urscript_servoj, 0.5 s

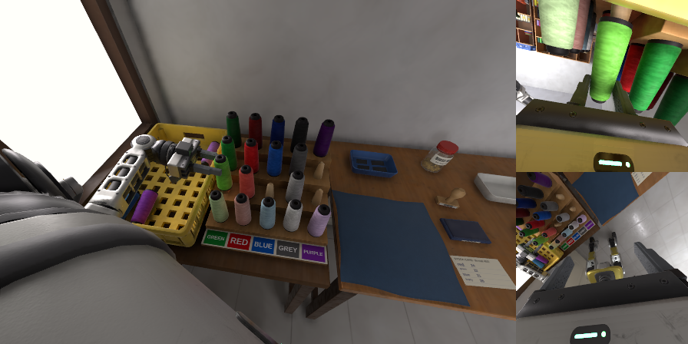R joints 151 14 -121 75 -32 99 -132, 396 -73 572, 0 0 -100, 0 -100 0, 110. L joints -8 32 29 84 114 -94 91, 367 349 184, 41 -90 -15, 91 42 1, 40. Torso joints 474. Base. Head 34 48. Camera 105 44 585, 56 37 -74, 56 -83 0
servoj([2.6380, 0.2420, -2.1173, 1.3047, -0.5555, 1.7244, -2.2989]) # right
rq_move(0) # right
servoj([-0.1445, 0.5646, 0.5128, 1.4601, 1.9820, -1.6349, 1.5955]) # left
rq_move(163) # left
set_torso([0.474])
set_base([0.000, 0.000, 0.0000])
set_head([0.5932, 0.8369])

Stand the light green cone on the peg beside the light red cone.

servoj([-0.1272, 0.5487, 0.4830, 1.3748, 1.9594, -1.6431, 1.5126]) # left
rq_move(128) # left
set_base([0.000, 0.000, -0.0003])
set_head([0.5919, 0.8360])
